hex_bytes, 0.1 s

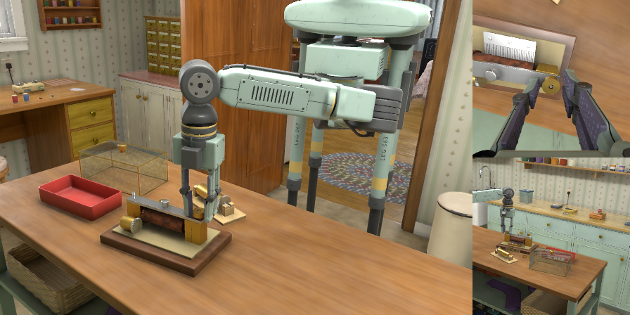R -62 385 719, 0 100 0, 96 0 -30, 34. Base. Camera 1331, 1 36 93, 100 -2 0

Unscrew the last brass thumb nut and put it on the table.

800800800806800AA0B7A800800800
